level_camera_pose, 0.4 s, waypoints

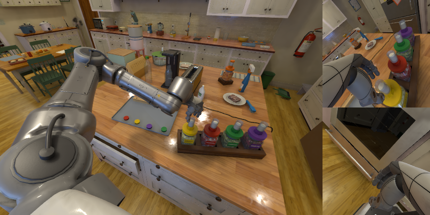R 219 1131 -328, 0 100 0, -23 0 -97, 30, tips 15 28 134, 25 74 135, 6 74 135, -11 74 131. L 161 452 458, 0 100 0, -74 0 -67, 47, tips 13 -19 134, 26 -83 135, 6 -83 135, -11 -43 71. Base. Head 35 40. Camera 1603, 0 65 76, 100 0 0
R555783168500600500477500403030t500500500i500500500m500500500r500500500 L540613364500600500426500433047t500500500i500500500m500500500r500500500 B500500500 E500500

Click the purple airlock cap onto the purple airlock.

L532606369500600500443500418047m500499500
